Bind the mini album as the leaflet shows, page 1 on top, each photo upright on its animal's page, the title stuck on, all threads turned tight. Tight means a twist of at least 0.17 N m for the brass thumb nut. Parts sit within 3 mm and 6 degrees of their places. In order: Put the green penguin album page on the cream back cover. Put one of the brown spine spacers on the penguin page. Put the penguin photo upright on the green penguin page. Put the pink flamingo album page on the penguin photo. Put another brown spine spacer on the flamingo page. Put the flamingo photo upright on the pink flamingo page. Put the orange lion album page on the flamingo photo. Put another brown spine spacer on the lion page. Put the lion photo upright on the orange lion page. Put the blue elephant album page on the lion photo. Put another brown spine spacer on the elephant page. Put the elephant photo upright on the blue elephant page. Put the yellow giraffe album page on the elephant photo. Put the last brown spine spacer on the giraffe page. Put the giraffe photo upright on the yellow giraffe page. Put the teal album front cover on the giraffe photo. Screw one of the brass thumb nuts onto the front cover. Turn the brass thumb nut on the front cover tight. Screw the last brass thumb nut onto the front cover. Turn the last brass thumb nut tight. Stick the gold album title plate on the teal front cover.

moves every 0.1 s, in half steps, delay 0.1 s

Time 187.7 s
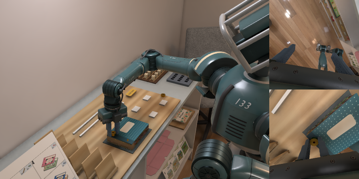C530 R481693493500600500589500546023e522635556 L535642344499600500472500596110e606600320

R500500500500588500500
R500500500500562500500
R500500500500534500500
hold
hold
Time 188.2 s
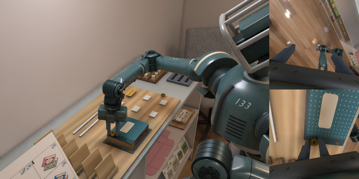C530 R481693493500600500599500487023e522637556 L535642344499600500472500596110e606600320

R500500500500500500510
R500500500500500500508
hold
hold
R500500500500496500500
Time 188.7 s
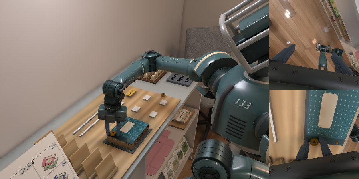C530 R481693493500600500599500486031e522637556 L535642344499600500472500596110e606600320

R500500500500476500500
R500500500500452500500
R500500500500422500500
R500500500500400500500e498490501
R500500500500390500500
